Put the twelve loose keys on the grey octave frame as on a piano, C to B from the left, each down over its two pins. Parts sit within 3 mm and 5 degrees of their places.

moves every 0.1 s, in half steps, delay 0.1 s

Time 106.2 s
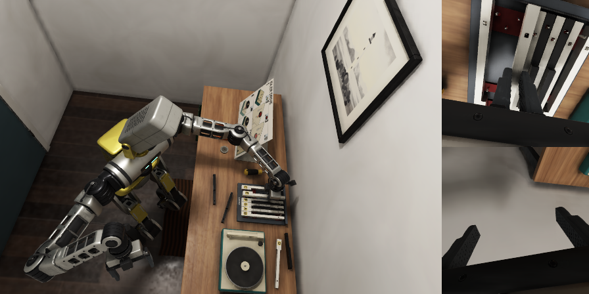C559 R458776279523591464592491537110e386763281 L601834378500600500495500400012e553777432

L497508497
L499510498
L499510498
L500514500
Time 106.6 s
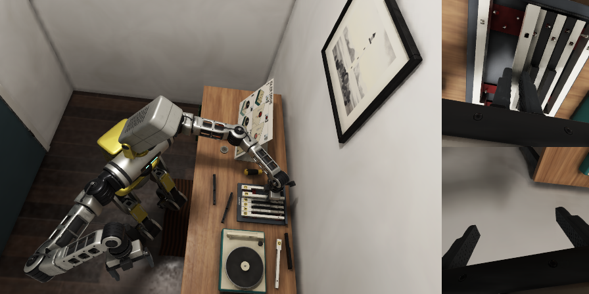C559 R458776279523591464592491537110e386763281 L601836378500600500495500400012e552778431

L500516500
L500516500
L500514500
L500512500
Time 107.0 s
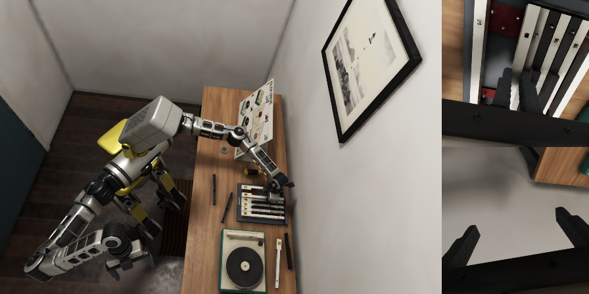C559 R458776279523591464592491537110e386763281 L601840378500600500495500400012e552779431

L500508500
L500504500
hold
L500500500
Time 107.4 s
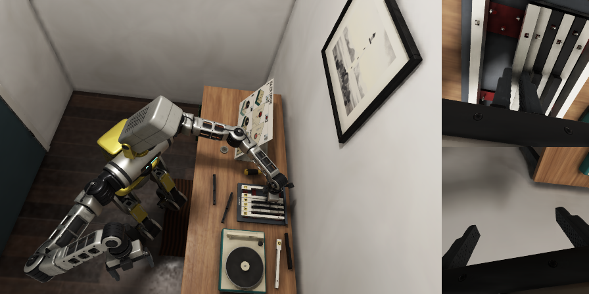C559 R458776279523591464592491537110e386763281 L601841378500600500495500400012e552780431

hold
L500500500500500500510
L500500500500500500505
hold
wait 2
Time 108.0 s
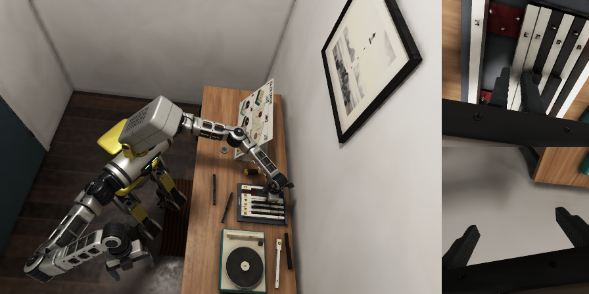C559 R458776279523591464592491537110e386763281 L601841378500600500495500400017e552780431

hold
L498482501
L492462501500504500500
L469454505500518500500
L440460508500534500508
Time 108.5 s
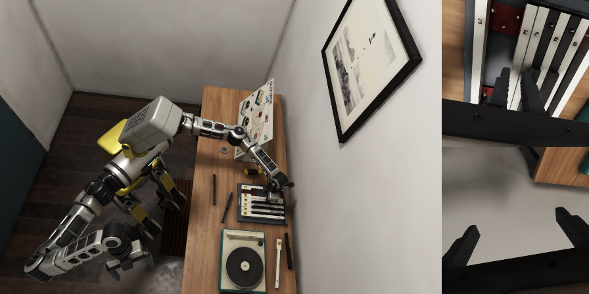C559 R458776279523591464592491537110e386763281 L599836378500600500492500400017e553777435

L415470515500548500500e502480571
L401480517501560502500
L396488517501566502500
L398492516501570502500
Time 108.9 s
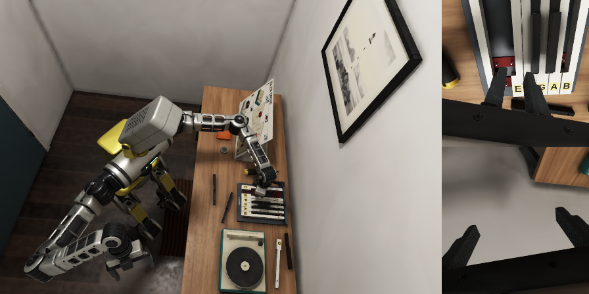C559 R458776279523591464592491537110e386763281 L580830381501600500454500411025e552774449

L400494515501572502500
L400496515501570502500
L398498516501570502500
L398500516501568502500
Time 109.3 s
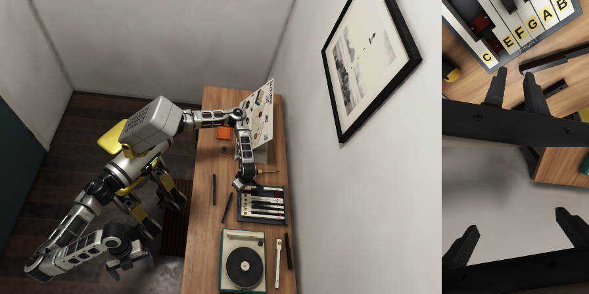C559 R458776279523591464592491537110e386763281 L558828385501600500415501447025e551774457

L402506516501560502500
L412512512501552502500
L430522509501540502500
L449530507501528502500
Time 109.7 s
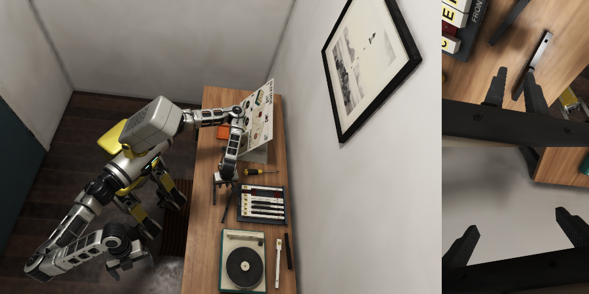C559 R458776279523591464592491537110e386763281 L536831388501600500400501490025e551776458

L472530506501516502500
L490526502
hold
L500504500
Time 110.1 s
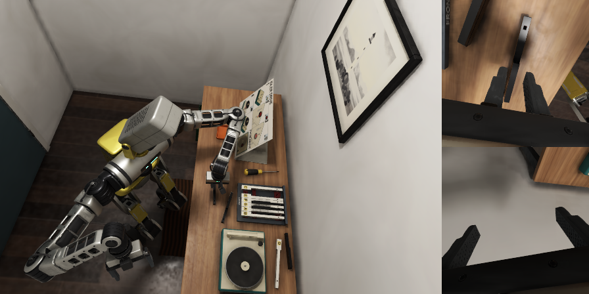C559 R458776279523591464592491537110e386763281 L532836389500600500400500498025e551778458

hold
hold
L500514500
L500528500e500506500
L500536500e500508500
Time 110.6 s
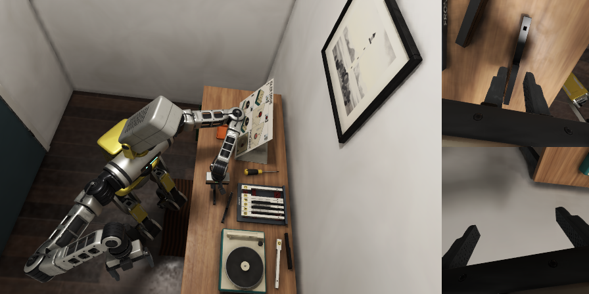C559 R458776279523591464592491537110e386763281 L532838389500600500400500497025e551779458

L500538500e499512498
L500532500
L500520500
L500510500
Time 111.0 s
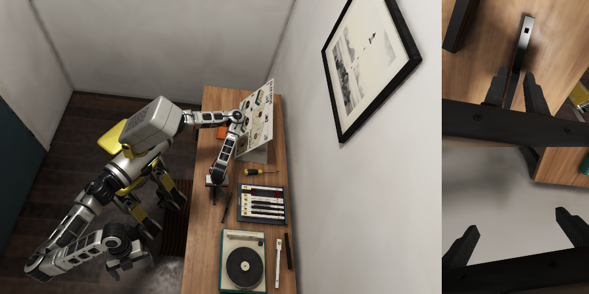C559 R458776279523591464592491537110e386763281 L533845389500600500400500497025e550781458

L500504500
L500502500
L500500500500500500475
L500500500
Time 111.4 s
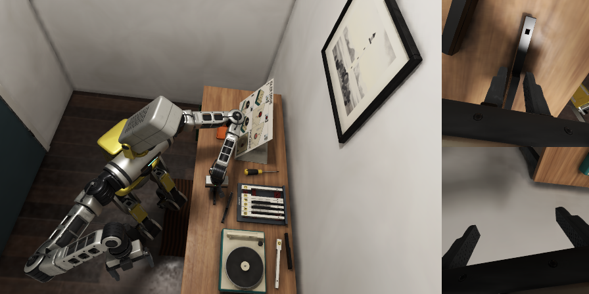C559 R458776279523591464592491537110e386763281 L532847389500600500400500497025e550781458

hold
hold
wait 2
L500482500
L501464502
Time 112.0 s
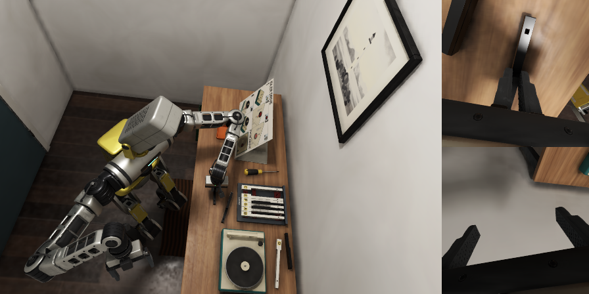C559 R458776279523591464592491537110e386763281 L532846389500600501400500497010e550781458

L507452517500494500500
L517446534500488500500
L529450557500478500500
L538460573500470500500
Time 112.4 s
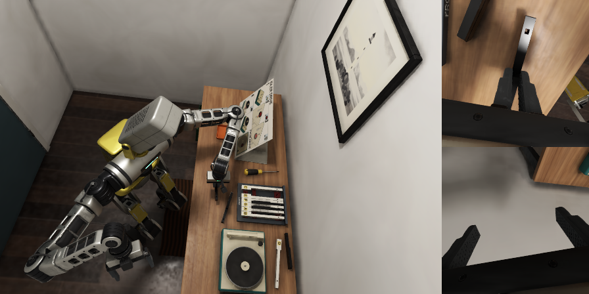C559 R458776279523591464592491537110e386763281 L535835394500600500400500491010e548776467

L538472573500470500500
L534480564500476500500
L525486548501482502500
L520490535502488499500
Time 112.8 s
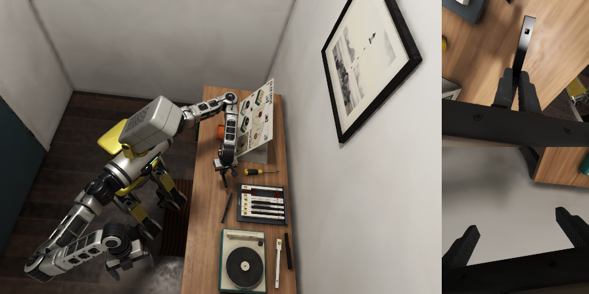C559 R458776279523591464592491537110e386763281 L543829409500600499404500470010e540774482

L511496519
hold
L500500500
hold
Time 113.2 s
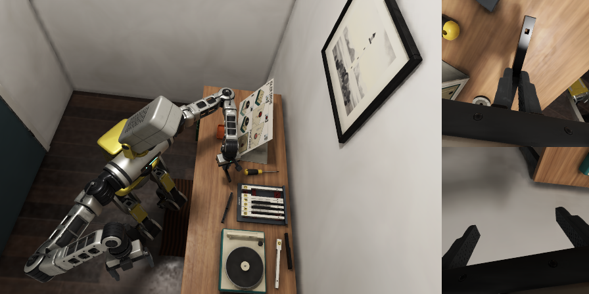C559 R458776279523591464592491537110e386763281 L545828412500600500406501467010e538773484

B500500499
B500500494
B500500485
B500500474
R497500499 B500500464
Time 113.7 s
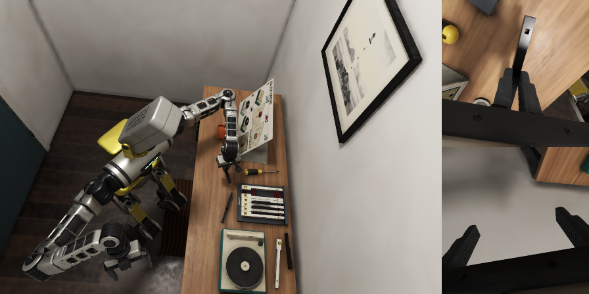C559 R453776278521591463594491533110e381763283 L545828408500600500404500471010e542773480

L499500498 B500500455
B500500446
B500500439
B500500433
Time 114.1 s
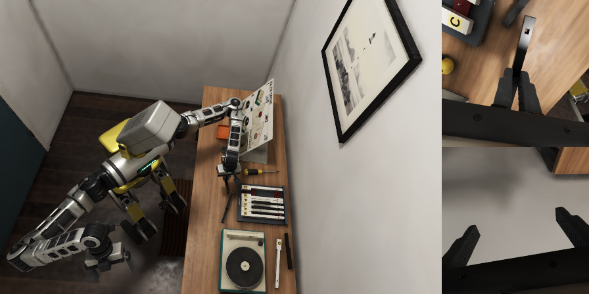C559 R435776277516591461598491520110e362763294 L545828392500600500401500485010e553773461

R498500501 B500500428
L499498498 B500500425
B500500423
B500500423
